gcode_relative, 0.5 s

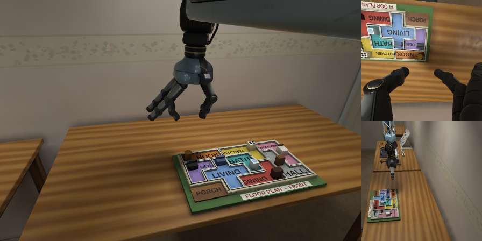R 560 98 206, 1 5 -100, 2 100 5, 63, tips 0 -44 176, 30 123 158, 0 42 178, -30 122 160. Camera -4 286 491, 85 -24 -47, -27 -96 1

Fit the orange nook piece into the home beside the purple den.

G91 G1 X-0.3 Y0.4 Z3.8 A0.0 B0.0 C0.0 S63.2
M100 (index) 0.0 1.3 -1.3
M100 (ring) 0.0 0.1 -1.0
